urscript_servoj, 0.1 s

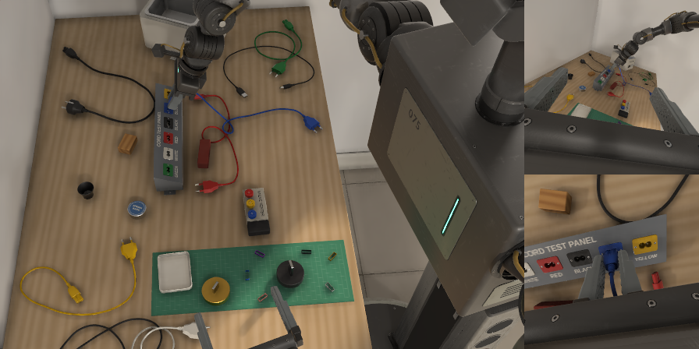R joints 12 84 -47 94 -30 -16 -77, 413 -638 72, 42 -11 -90, -24 -97 1, 19. L joints 36 40 -32 120 -46 17 -117, 450 66 366, 4 -100 -7, -100 -4 2, 110. Torso joints 889. Camera 540 442 1263, -18 -55 -82, -95 31 0
servoj([0.2063, 1.4623, -0.8271, 1.6488, -0.5201, -0.2840, -1.3444]) # right
rq_move(211) # right
servoj([0.6235, 0.7030, -0.5645, 2.0927, -0.8079, 0.2983, -2.0407]) # left
rq_move(0) # left
set_torso([0.889])

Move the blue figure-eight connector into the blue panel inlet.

servoj([0.2152, 1.4332, -0.8259, 1.6130, -0.5251, -0.2823, -1.3683]) # right
rq_move(255) # right
servoj([0.6249, 0.7015, -0.5656, 2.0905, -0.8086, 0.2980, -2.0412]) # left
